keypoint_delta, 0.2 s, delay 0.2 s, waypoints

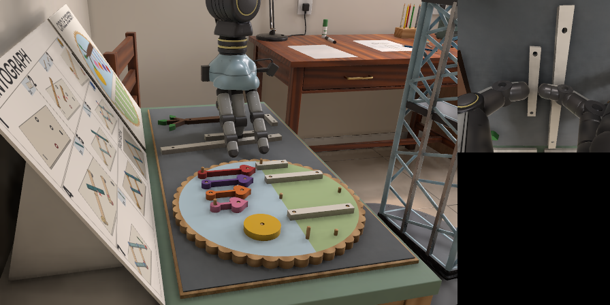R 14 345 853, 1 100 -4, 26 -4 -96, 11, tips 0 -18 158, 30 125 157, 0 16 160, -30 122 159. Camera 1123, 1 42 91, 100 -2 0

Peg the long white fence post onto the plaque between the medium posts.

R500502500501499493498500506t500505500i500500500m500496500r500503498
